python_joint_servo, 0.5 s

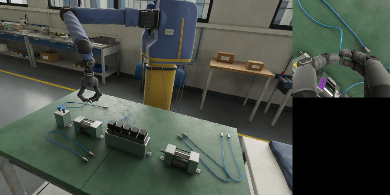R joints 88 92 -111 118 -69 -14 3, 462 -643 933, 4 -4 -100, -37 93 -5, 3, tips 0 -16 158, 15 6 160, -15 14 160. Torso joints 852. Base. Camera 1444 -451 1473, -87 17 -46, 15 99 8
arm.servo_j([1.544, 1.604, -1.936, 2.062, -1.198, -0.243, 0.045])
arm.gripper.move(0.003)
arm.move_thumb(0.000, -0.016, 0.158)
arm.move_index(0.015, 0.006, 0.160)
arm.move_middle(-0.015, 0.014, 0.160)
torso.move(0.852)
base.move(0.000, 0.000, 0.000)

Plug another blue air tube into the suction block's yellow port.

arm.servo_j([1.486, 1.582, -1.903, 1.875, -1.146, -0.165, 0.699])
arm.gripper.move(0.000)
arm.move_thumb(0.000, -0.006, 0.153)
arm.move_index(0.015, -0.002, 0.156)
arm.move_middle(-0.015, 0.005, 0.156)
